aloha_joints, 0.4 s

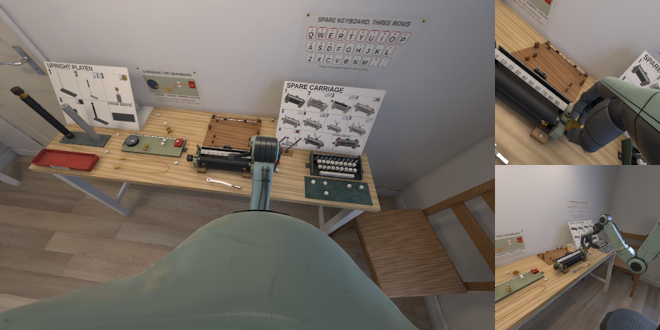R joints -1 7 132 2 -103 -2, 542 37 110, -1 0 -100, 100 8 -1, 16, tips 20 38 148, 30 73 150, 9 73 149, -14 51 67. Torso joints 571. Base. Camera 99 11 758, 54 8 -84, 15 -99 0
[-0.025, 0.130, 2.301, 0.031, -1.790, -0.035, 0.14, 0.020, 0.038, 0.148, 0.030, 0.073, 0.150, 0.009, 0.073, 0.149, -0.014, 0.051, 0.067, 0.571, 0.000, 0.000, 0.000]

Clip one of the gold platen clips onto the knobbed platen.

[-0.079, 0.131, 2.274, -0.034, -1.756, 0.038, 0.01, 0.024, 0.066, 0.137, 0.029, 0.058, 0.145, 0.007, 0.058, 0.143, -0.013, 0.051, 0.067, 0.571, 0.000, 0.000, 0.000]
